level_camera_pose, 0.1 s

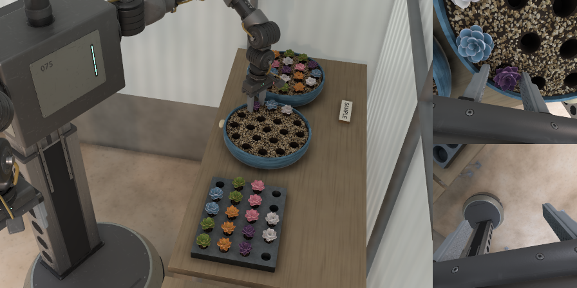R -352 804 588, 0 100 0, -64 0 -77, 110. L 162 1208 1487, 0 100 0, -73 0 -69, 46. Base. Camera 1289, 1 69 73, 100 -2 0
R412701397500600500436500423110 L540802622500600500427500431046 B500500500

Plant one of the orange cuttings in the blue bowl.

hold
